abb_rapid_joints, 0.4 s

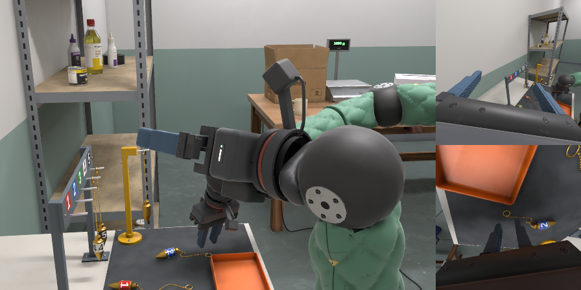R joints 81 21 -98 82 -117 77 -90, 916 -14 43, 31 -13 -94, 39 92 0, 28. L joints 34 4 34 137 42 -96 142, 661 434 452, 97 -24 -7, -25 -92 -31, 110. Torso joints 691. Camera 370 860 609, 49 -82 -29, -86 -51 0
T_ROB_R: MoveAbsJ [81.5,21.0,-98.2,82.2,-117.4,76.7,-89.9], vmax, fine, tool0;
T_ROB_R: g_MoveTo 27.7;
T_ROB_L: MoveAbsJ [34.0,3.9,34.5,137.4,42.1,-95.9,142.1], vmax, fine, tool0;
T_ROB_L: g_MoveTo 110.0;
Set_torso [691.4];

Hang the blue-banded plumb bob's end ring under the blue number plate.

T_ROB_R: MoveAbsJ [80.8,20.7,-98.5,81.6,-118.0,76.0,-89.7], vmax, fine, tool0;
